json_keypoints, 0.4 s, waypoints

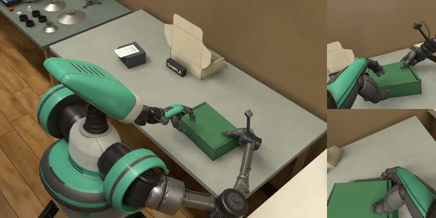R 650 -98 848, -4 84 -55, 91 -20 -37, 70, tips 14 3 125, 24 89 125, 6 88 125, -10 41 66, -21 39 59. L 484 11 921, 43 -38 -82, -90 -16 -41, 43, tips 15 -18 124, 24 -76 126, 6 -77 125, -10 -40 66, -21 -39 59. Base. Camera -352 -783 2066, 49 55 -68, 75 -66 1
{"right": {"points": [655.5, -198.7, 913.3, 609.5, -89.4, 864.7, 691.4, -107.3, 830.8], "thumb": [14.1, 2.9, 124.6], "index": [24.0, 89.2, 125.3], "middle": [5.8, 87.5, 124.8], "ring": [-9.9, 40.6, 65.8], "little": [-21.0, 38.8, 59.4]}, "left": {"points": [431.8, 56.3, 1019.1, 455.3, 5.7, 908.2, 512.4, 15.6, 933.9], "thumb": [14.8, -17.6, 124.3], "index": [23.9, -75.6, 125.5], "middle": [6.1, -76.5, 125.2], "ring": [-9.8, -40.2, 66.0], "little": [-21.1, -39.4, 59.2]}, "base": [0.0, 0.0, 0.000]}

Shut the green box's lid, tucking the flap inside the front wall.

{"right": {"points": [654.5, -221.1, 945.8, 611.7, -112.8, 895.1, 687.0, -129.6, 864.0], "thumb": [13.5, 9.3, 124.7], "index": [24.0, 86.2, 125.3], "middle": [6.3, 85.3, 125.1], "ring": [-9.9, 40.6, 64.8], "little": [-21.3, 39.5, 58.6]}, "left": {"points": [466.3, 141.2, 1039.7, 486.0, 97.8, 925.1, 543.3, 99.8, 951.6], "index": [24.0, -76.3, 125.5], "middle": [6.1, -75.5, 125.2], "little": [-20.8, -39.4, 59.3]}, "base": [0.0, 0.2, 0.000]}
